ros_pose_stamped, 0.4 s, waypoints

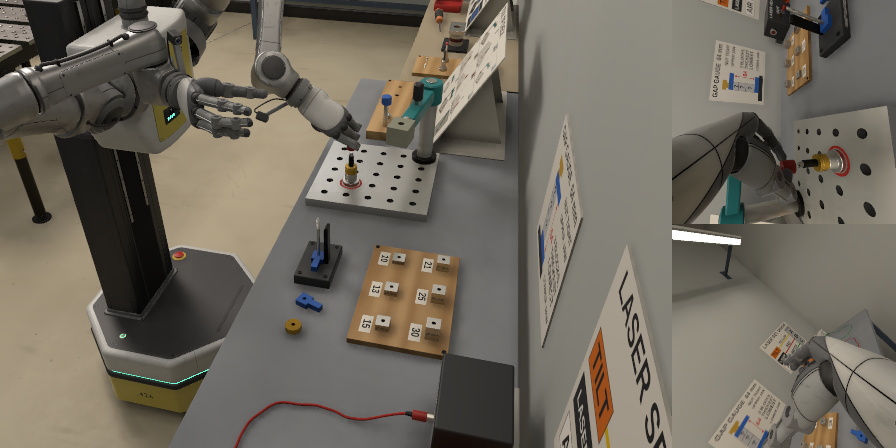R 493 -406 1188, 99 13 -3, 13 -99 8, 104, tips 9 -10 133, 25 112 135, 7 113 135, -11 113 131. L 601 -123 973, 44 52 -74, -77 63 -2, 4, tips 17 -36 122, 19 -66 123, 7 -47 71, -11 -45 64. Base. Camera 844 -1266 1621, -19 78 -60, 97 24 0
right_pose: {position: {x: 0.4928, y: -0.4059, z: 1.1877}, orientation: {x: -0.714, y: -0.072, z: -0.696, w: 0.017}}
right_gripper: {position: 0.1037}
right_thumb: {thumb_x: 0.0088, thumb_y: -0.0100, thumb_z: 0.1331}
right_index: {index_x: 0.0249, index_y: 0.1123, index_z: 0.1349}
right_middle: {middle_x: 0.0065, middle_y: 0.1127, middle_z: 0.1353}
right_ring: {ring_x: -0.0114, ring_y: 0.1131, ring_z: 0.1313}
left_pose: {position: {x: 0.6014, y: -0.1232, z: 0.9728}, orientation: {x: -0.402, y: 0.840, z: 0.148, w: 0.332}}
left_gripper: {position: 0.0042}
left_thumb: {thumb_x: 0.0173, thumb_y: -0.0364, thumb_z: 0.1222}
left_index: {index_x: 0.0187, index_y: -0.0661, index_z: 0.1233}
left_middle: {middle_x: 0.0068, middle_y: -0.0475, middle_z: 0.0710}
left_ring: {ring_x: -0.0112, ring_y: -0.0452, ring_z: 0.0636}
base: {forward: 0.0000, left: 0.0000, turn_left: 0.000}

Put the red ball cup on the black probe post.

right_pose: {position: {x: 0.4930, y: -0.4059, z: 1.1877}, orientation: {x: -0.715, y: -0.072, z: -0.696, w: 0.017}}
left_pose: {position: {x: 0.6017, y: -0.1244, z: 0.9709}, orientation: {x: -0.403, y: 0.839, z: 0.148, w: 0.335}}
left_gripper: {position: 0.0005}
left_thumb: {thumb_x: 0.0153, thumb_y: -0.0415, thumb_z: 0.1212}
left_index: {index_x: 0.0188, index_y: -0.0633, index_z: 0.1226}
left_middle: {middle_x: 0.0068, middle_y: -0.0475, middle_z: 0.0711}
left_ring: {ring_x: -0.0112, ring_y: -0.0452, ring_z: 0.0637}
